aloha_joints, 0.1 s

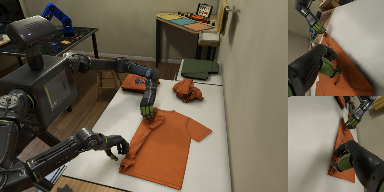R joints 73 60 -79 119 83 -49 -27, 441 -142 46, 29 -1 -96, 18 98 4, 21, tips 15 30 124, 21 66 125, 4 67 125, -12 67 122, -28 69 109. L joints 63 47 -59 90 104 -72 -77, 505 163 42, 27 -12 -96, 27 96 -4, 36, tips 15 -21 124, 21 -72 125, 4 -73 125, -12 -73 121, -28 -75 109. Torso joints 322. Base. Camera 729 -707 776, -23 80 -56, 96 27 -2
[1.096, 0.819, -1.026, 1.569, 1.817, -1.261, -1.352, 0.38, 0.015, -0.021, 0.124, 0.021, -0.072, 0.125, 0.004, -0.073, 0.125, -0.012, -0.073, 0.121, -0.028, -0.075, 0.109, 1.277, 1.048, -1.380, 2.081, 1.441, -0.847, -0.477, 0.22, 0.015, 0.030, 0.124, 0.021, 0.066, 0.125, 0.004, 0.067, 0.125, -0.012, 0.067, 0.122, -0.028, 0.069, 0.109, 0.322, 0.000, 0.000, 0.000]

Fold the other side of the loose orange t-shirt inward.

[1.049, 0.848, -1.007, 1.599, 1.834, -1.213, -1.453, 0.37, 0.015, -0.021, 0.124, 0.021, -0.072, 0.125, 0.004, -0.073, 0.126, -0.012, -0.073, 0.121, -0.028, -0.076, 0.109, 1.233, 1.085, -1.391, 2.159, 1.268, -0.772, -0.395, 0.19, 0.015, 0.031, 0.124, 0.021, 0.066, 0.125, 0.004, 0.066, 0.125, -0.012, 0.067, 0.122, -0.027, 0.069, 0.109, 0.323, 0.000, 0.000, 0.000]
